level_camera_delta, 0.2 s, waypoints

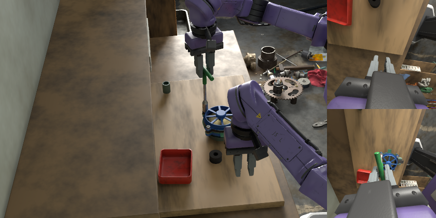R 62 764 1134, 0 100 -1, 94 0 33, 21. L 135 850 824, 0 100 0, 100 0 4, 21. Base. Camera 982, -5 62 78, 100 7 0

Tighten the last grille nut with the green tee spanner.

R500501500500500500479 L500500500 B500500500
